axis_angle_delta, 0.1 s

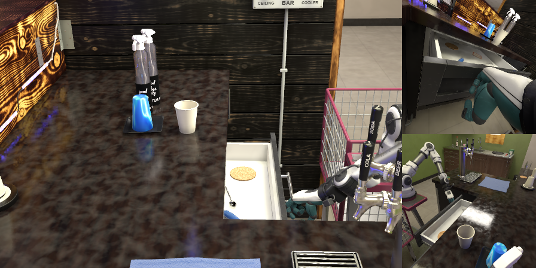R 497 -473 37, 3 -19 -98, -64 -76 13, 8, tips 17 30 106, 18 64 107, 6 43 74, -10 40 65. Camera 1814 -666 1006, -89 -7 -45, -6 100 -3

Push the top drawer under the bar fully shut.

position: -0.2 -4.2 -0.7; rotation: -0.14 0.03 0.99 4.5; gripper: 0.9; thumb: 0.0 -0.1 0.0; index: 0.0 0.2 0.0; middle: 0.0 0.0 0.0; ring: 0.0 0.0 0.0
